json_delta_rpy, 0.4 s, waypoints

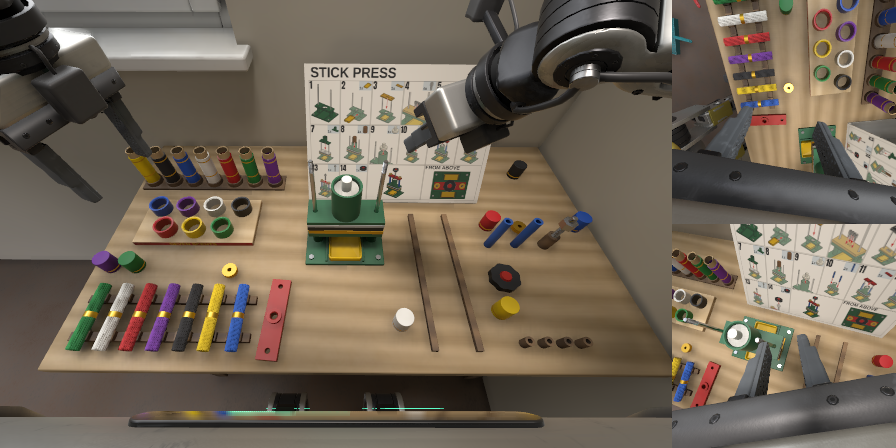R 436 -126 285, 50 24 -83, 45 -89 1, 30. L 350 261 310, 0 0 -100, 94 -34 0, 69. Base. Head 0 55. Camera 112 0 535, 57 0 -82, 0 -100 0

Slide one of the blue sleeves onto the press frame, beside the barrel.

{"right": {"position": {"x": -3.2, "y": -141.3, "z": -44.0}, "rotation": {"roll": -8.8, "pitch": 16.8, "yaw": 17.2}, "grip": 0.30}, "left": {"position": {"x": 0.2, "y": 0.1, "z": -0.1}}}
